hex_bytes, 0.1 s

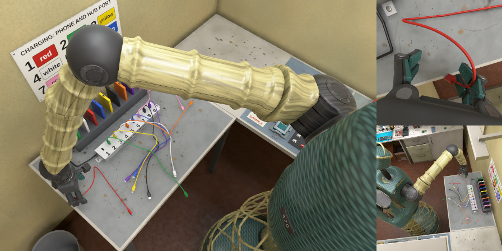R -335 1070 368, 7 100 2, 28 0 -96, 85. Camera 1117, 6 84 53, 100 -7 0

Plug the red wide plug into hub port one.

7DC8257F08008008003DE
